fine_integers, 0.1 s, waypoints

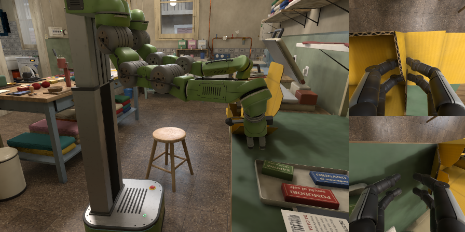R 635 -389 875, 25 53 -81, 7 82 56, 24, tips 18 -20 147, 18 20 146, -18 21 146, -18 -21 146. L 669 13 848, 5 -4 -100, 12 99 -3, 0, tips 19 3 145, 18 -11 139, -18 -7 139, -18 7 140. Base. Camera 405 -1128 1218, -8 94 -33, 100 8 0
63506,-38929,87518,2047,27839,8469,2448,1841,-2020,14675,1842,2028,14636,-1842,2052,14642,-1842,-2065,14646,66907,1331,84827,1861,30792,-567,0,1930,292,14453,1842,-1052,13919,-1842,-664,13919,-1842,709,13959,0,0,0

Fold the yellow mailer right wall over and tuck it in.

64814,-37887,89038,1800,27899,8470,2511,1841,-2113,14660,1842,2062,14646,-1842,2085,14651,-1842,-2053,14651,66911,1241,84840,1862,30818,-587,0,1932,-1282,13539,1842,493,13205,-1842,530,13235,-1842,-525,13267,7,-25,5
